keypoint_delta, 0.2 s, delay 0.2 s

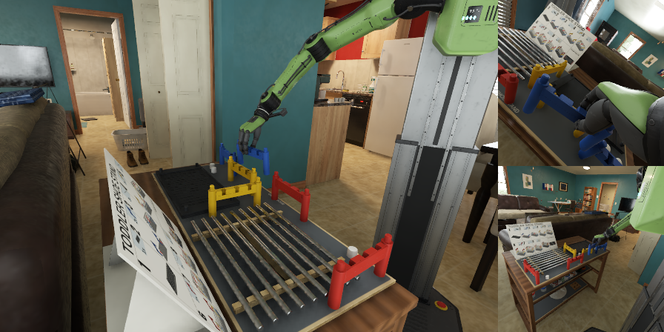R 10 296 1002, -7 99 -9, -75 -11 -66, 12, tips 15 40 125, 21 68 127, 3 66 130, -10 40 66. Base. Camera 441, 1 34 94, 100 -3 0

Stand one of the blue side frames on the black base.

R506472537491499483518500491t501525490i499487497m501489497r500500500 B500500500
